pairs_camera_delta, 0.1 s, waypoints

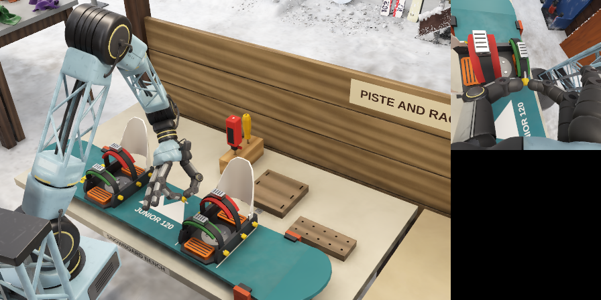R -126 142 1616, 26 95 -14, -80 13 -58, 7, tips 0 -17 158, 30 110 168, 0 13 160, -30 110 169. Base. Camera 1239, -6 -81 -58

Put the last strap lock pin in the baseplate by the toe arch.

position x=-18 y=+21 z=+19 rotation rx=-2.8 ry=-5.6 rz=-6.8 grip=-7 thumb thumb_x=+0 thumb_y=+3 thumb_z=-1 index index_x=+0 index_y=+0 index_z=+0 middle middle_x=+0 middle_y=-4 middle_z=-2 ring ring_x=+0 ring_y=+0 ring_z=+0 | base forward=+0 left=+0 turn_left=+0.0
